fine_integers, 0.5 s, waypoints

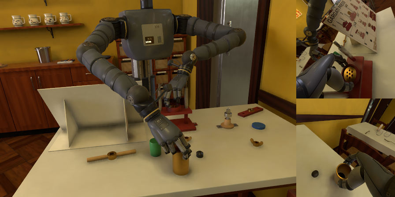R 702 -173 86, -4 37 -93, 99 11 0, 54, tips 15 12 125, 23 80 126, 7 81 126, -10 40 66, -22 40 60. L 408 -36 129, -1 -1 -100, -40 92 0, 59, tips 15 -10 124, 24 -83 125, 6 -84 126, -10 -41 62, -22 -40 57. Camera 1201 -457 465, -89 33 -33, 37 93 -6
70153,-17274,8574,-18929,-21059,-3628,5363,1539,1210,12481,2347,8046,12577,672,8100,12557,-995,3973,6613,-2169,3955,5957,40824,-3609,12892,6333,-30614,99,5867,1503,-991,12444,2414,-8329,12514,627,-8387,12564,-1021,-4105,6179,-2188,-3972,5706

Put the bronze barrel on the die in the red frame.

70097,-17285,8731,-18933,-21060,-3605,3479,1643,3568,12074,2252,6987,12453,570,6941,12256,-995,3973,6313,-2069,3955,5657,40787,-3469,15196,6573,-30479,123,5806,1483,-1008,12445,2414,-8345,12508,625,-8368,12578,-1021,-4103,6464,-2100,-3878,5932
